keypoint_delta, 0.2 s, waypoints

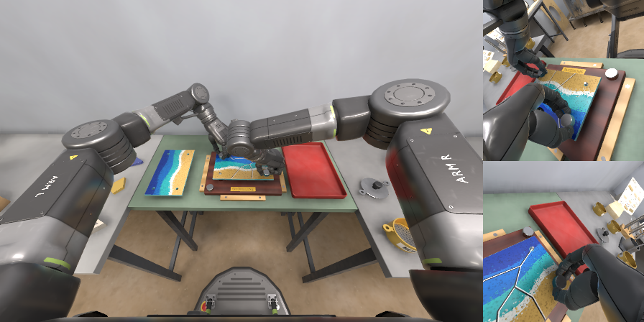R 91 458 356, 0 100 0, 94 0 35, 19, tips 16 29 124, 24 62 126, 6 63 125, -10 40 66, -21 39 59. L -79 457 442, 0 100 0, -80 0 60, 18, tips 15 -31 124, 24 -63 125, 6 -64 125, -10 -40 64, -21 -39 58. Base. Head 0 46. Camera 524, 0 75 66, 100 0 0

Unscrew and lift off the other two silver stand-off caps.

R500500500520500499481500501t501515495i498491497m500493497r500500497l501500497 L500499500510501483492501516t502482494i499509497m500508497r500500497l501500497 B500500500
